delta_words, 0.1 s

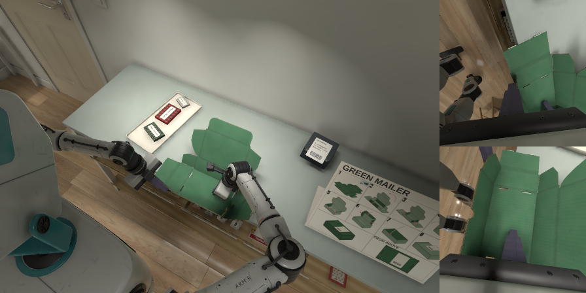R -1 958 430, -29 94 15, 44 -1 90, 0. L -208 933 431, 37 93 -4, 63 -22 74, 0. Base. Camera 1776, 1 83 56, 100 -2 0

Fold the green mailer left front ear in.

R down 7 near 1 tipaway 0 L right 29 up 1 away 21 tipaway 3 cw 7 open 1 B500500500
